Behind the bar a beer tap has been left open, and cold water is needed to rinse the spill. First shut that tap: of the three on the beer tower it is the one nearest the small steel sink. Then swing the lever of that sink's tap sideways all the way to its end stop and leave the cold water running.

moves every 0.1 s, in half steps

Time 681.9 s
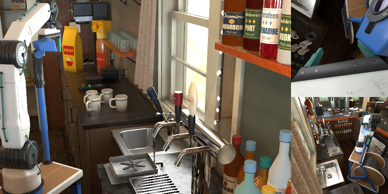C518 R378594718500600500452500412110

hold
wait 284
R486480501502500500460
R471458500505498497460
R460436496511496496460
R453422489514492497500
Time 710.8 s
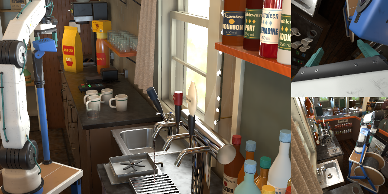C518 R373585718502600505454505411095

R452416475518488498460
R457416462520484498460
R472420443520480498460
R486430431522476498470
R503444418520474496500
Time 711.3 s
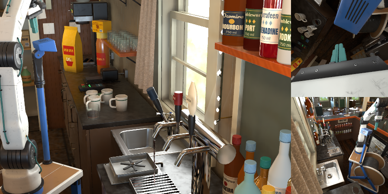C518 R364565707502598521467521408001

R520458410517474494500
R536476407514478491500
R544488405510480488500
R555500411507482486500
R564508415505486485500
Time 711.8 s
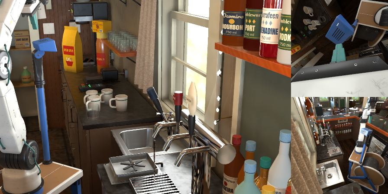C518 R374557680504593536492537407000

R571518420502492481500
R577526427498498480500
R579530429496500478500
R582536432494502479500
R584540434492504479500
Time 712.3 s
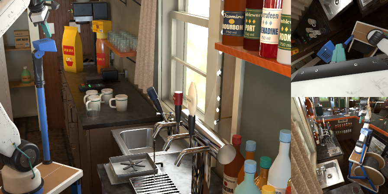C518 R395565660519591536503537407000

R584542434490506482500
R582542434490506482500
R582542434490504482500
R580544434490502482500
R582546434490502482500
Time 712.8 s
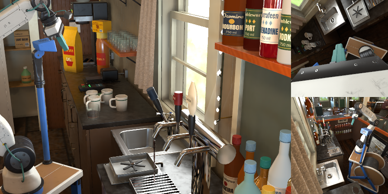C518 R415575643533589530505530405000

R582544434490502484500
R580542432492500483500
R580544432492498483500
R580544431494498483500
R580544431494498483500
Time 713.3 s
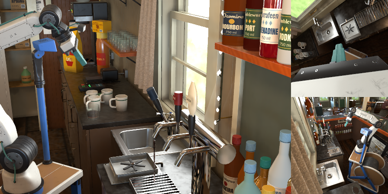C518 R438588623548584524511522403000

R578542433494498483500
R578544433496498482500
R578544433498496480500
R578542431498496480500
R578544431498496480500
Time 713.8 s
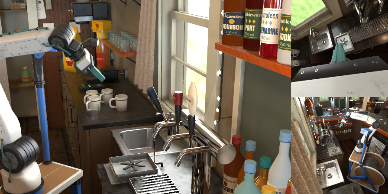C518 R459600605561575524518516403000

R580542432498498478500
R582542434497498476500
R583542436495496475500
R586540439494496473500
R584534452496496472500
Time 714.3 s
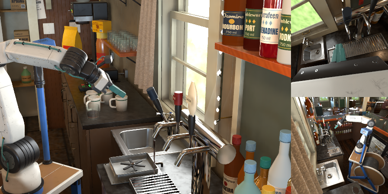C518 R481610587575561525525508404000

R578526463496498472500
R561516479495498476500
R543508491496500482500
R522504499
R508502500500500498500
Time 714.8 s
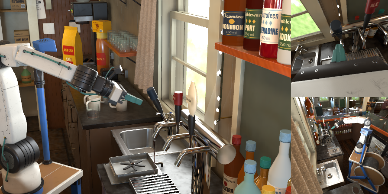C518 R495614582585547524528500404000

hold
hold
R502500502
R511496504
R524492505
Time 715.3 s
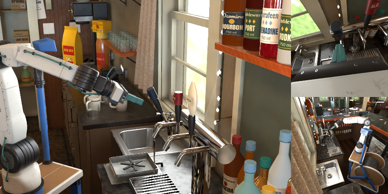C518 R496614582585547525528500404000

R534488505
R538486506
R539486510
R541486510
R539486510
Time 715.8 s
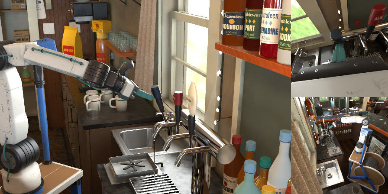C518 R506610585585547525528500404000

R537488511
R531490510
R524494507
R515496505
R511498504
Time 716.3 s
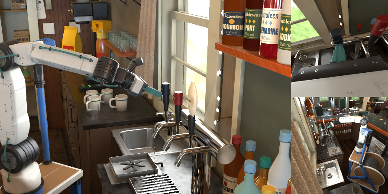C518 R514608587585547524528500404000

hold
R502500500
hold
hold
R478500504
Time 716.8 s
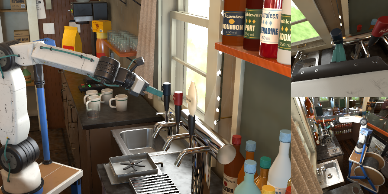C518 R514608587585547525528500404000

R458502513
R446510538498500502500
R453524561497500507500
R473528579498500509500
R498536590498500511500
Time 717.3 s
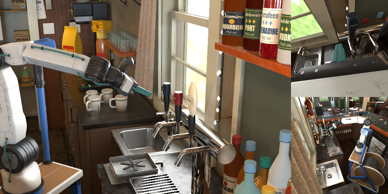C518 R503612599583551524528500404000

R508540596497498513500
R510538596497498513500
R509538594496500511500
R509538594496500511500
R510538596498500511500
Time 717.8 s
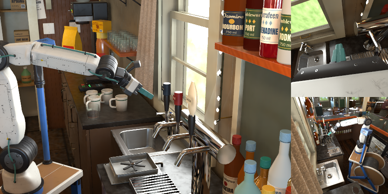C518 R506623625577560522528499404000

R510540596498500511500
R508538596498498511500
R509538594499498513500
R509538594497500513500
R510538596496500511500
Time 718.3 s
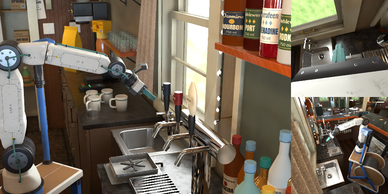C518 R509634652570569520528500404000

R508538596498500511500
R508538596498500511500
R509538594498498511500
R510538596499498513500
R510538596498500511500
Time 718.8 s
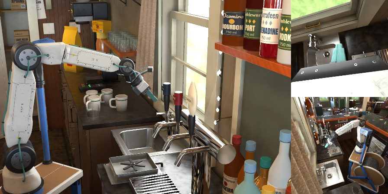C518 R511645678562577518528500404000

R507538594496500511500
R507538594496498511500
R510538596498498511500
R510538596498500511500
R509538594498500511500
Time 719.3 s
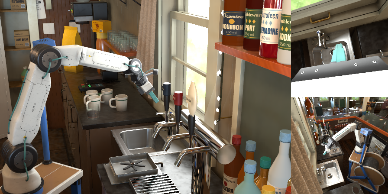C518 R514655705553583515528500404000

R507538594498500511500
R510538596498500511500
R510536596496498511500
R509540594496498511500
R508548588498500511500
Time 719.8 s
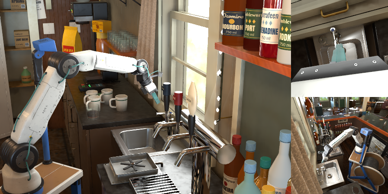C518 R516666731544589512528499404000

R508558578498500511500
R505566556
R504570530500500502500
R502556510500500502500
R500540502
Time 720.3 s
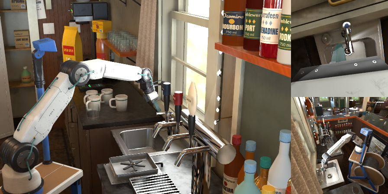C518 R517682744539591511528500404000

R500518498
hold
hold
hold
R503500485
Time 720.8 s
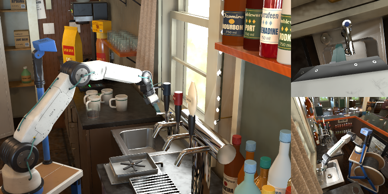C518 R517685744539591511528500404000

R506502470
R508502462
R510502457
R515502454
R521502455
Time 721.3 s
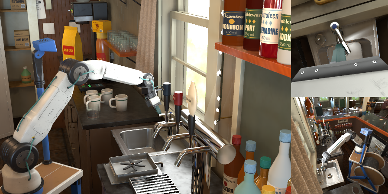C518 R520686734539591512529500404000

R526502458
R531500463
R539500470
R540500475
R537498482
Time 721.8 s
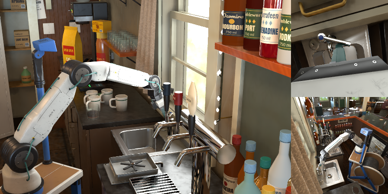C518 R529686726539592512529500404000

R532498489
R524498495
R516498497
hold
R506498499
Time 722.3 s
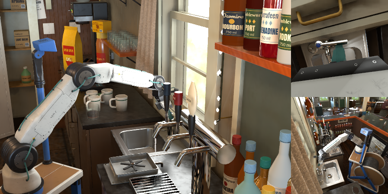C518 R533686724538592511528500404000

hold
hold
R489488494
R471476490500500498540
R456458487500500498540
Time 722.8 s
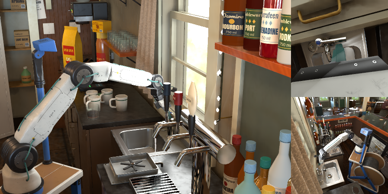C518 R531684723539591511528500404000

R450446486500500500540
R448430486500500500540
R450428486500500500540
R454430487500500500540
R461438488500500502534
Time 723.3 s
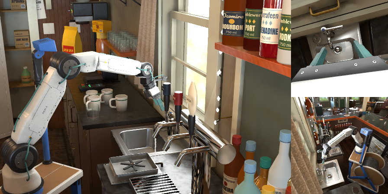C518 R517666719540591512528500404086

R472454492
R480468494
R489484498
hold
R500500500
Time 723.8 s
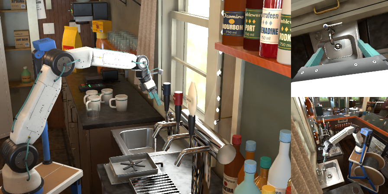C518 R513658718539591512528500404110

hold
hold
hold
hold
hold
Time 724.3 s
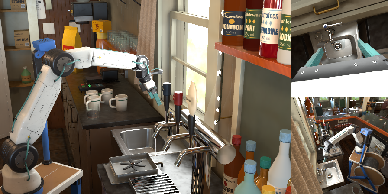C518 R513659718539591512528500404110

hold
hold
hold
hold
hold
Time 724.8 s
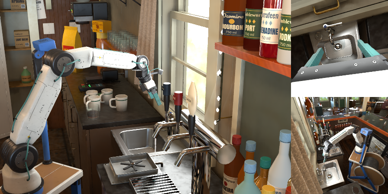C518 R513659718539591512528500404110

hold
hold
hold
hold
hold
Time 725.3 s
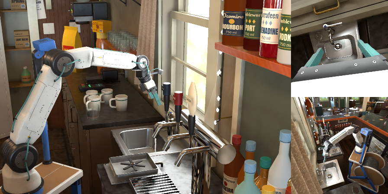C518 R513659718539591512528500404110

done
